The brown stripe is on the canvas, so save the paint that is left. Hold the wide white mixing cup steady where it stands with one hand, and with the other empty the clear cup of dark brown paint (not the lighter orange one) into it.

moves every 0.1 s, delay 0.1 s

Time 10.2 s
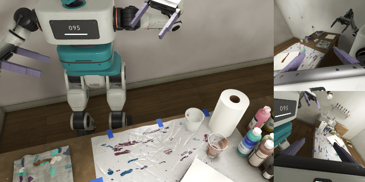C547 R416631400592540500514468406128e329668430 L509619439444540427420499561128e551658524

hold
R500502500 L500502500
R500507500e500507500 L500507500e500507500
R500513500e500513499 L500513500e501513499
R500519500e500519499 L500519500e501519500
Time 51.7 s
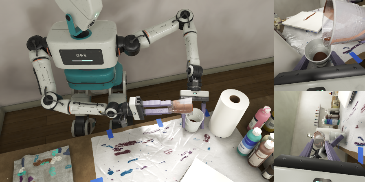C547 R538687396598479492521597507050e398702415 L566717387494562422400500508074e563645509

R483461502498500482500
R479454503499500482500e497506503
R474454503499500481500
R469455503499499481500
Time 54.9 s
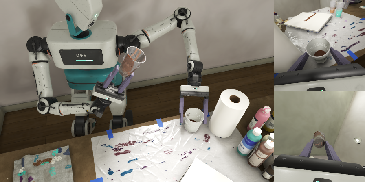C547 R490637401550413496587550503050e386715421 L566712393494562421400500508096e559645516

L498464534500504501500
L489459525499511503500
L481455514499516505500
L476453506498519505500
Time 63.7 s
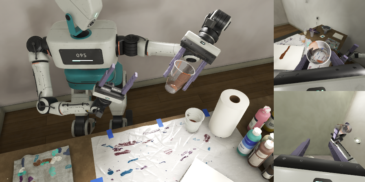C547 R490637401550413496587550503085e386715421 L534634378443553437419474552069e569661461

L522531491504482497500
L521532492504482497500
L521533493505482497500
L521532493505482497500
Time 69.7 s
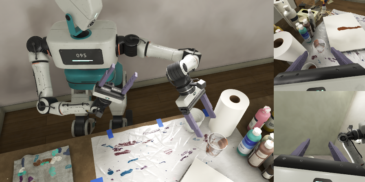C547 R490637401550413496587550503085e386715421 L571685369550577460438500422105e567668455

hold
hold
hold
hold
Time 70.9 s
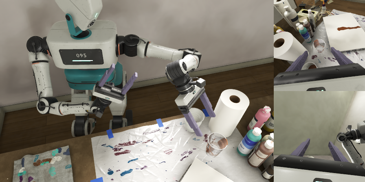C547 R490637401550413496587550503085e386715421 L571684369550577460438500422105e567668455

hold
hold
hold
hold
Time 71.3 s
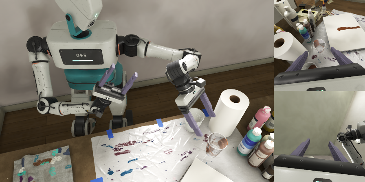C547 R490637401550413496587550503085e386715421 L571684369550577460438500422105e567668455

done
